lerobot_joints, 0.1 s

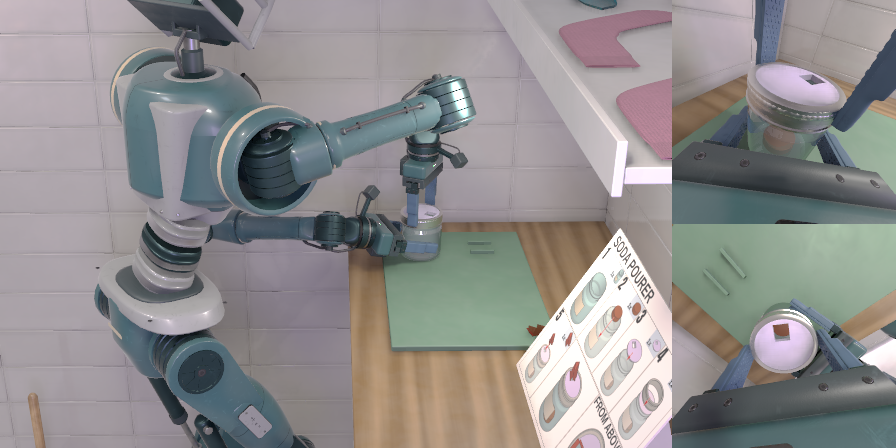R joints 103 16 -119 85 -73 67 121, 493 -61 110, -1 0 -100, -86 -51 1, 88. L joints 14 5 -56 96 134 48 63, 496 -62 48, 93 -25 -25, -26 -96 -1, 84. Torso joints 394. Base. Camera -697 -1532 961, 50 75 -42, 83 -56 -1
{"right_j1.pos": 103.4, "right_j2.pos": 16.1, "right_j3.pos": -119.0, "right_j4.pos": 84.8, "right_j5.pos": -73.1, "right_j6.pos": 67.0, "right_j7.pos": 121.0, "right_grip.pos": 80, "left_j1.pos": 14.0, "left_j2.pos": 5.0, "left_j3.pos": -56.0, "left_j4.pos": 95.6, "left_j5.pos": 133.6, "left_j6.pos": 48.0, "left_j7.pos": 62.5, "left_grip.pos": 77, "t1.pos": 394.4, "forward.pos": 0.0, "left.pos": 0.0, "turn_left.pos": 0.0}

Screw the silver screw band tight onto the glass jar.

{"right_j1.pos": 103.5, "right_j2.pos": 16.1, "right_j3.pos": -119.0, "right_j4.pos": 84.8, "right_j5.pos": -73.1, "right_j6.pos": 66.9, "right_j7.pos": 121.6, "right_grip.pos": 93, "left_j1.pos": 13.8, "left_j2.pos": 4.6, "left_j3.pos": -56.0, "left_j4.pos": 95.4, "left_j5.pos": 133.0, "left_j6.pos": 48.4, "left_j7.pos": 62.8, "left_grip.pos": 67, "t1.pos": 394.4, "forward.pos": -0.3, "left.pos": 0.0, "turn_left.pos": 0.0}
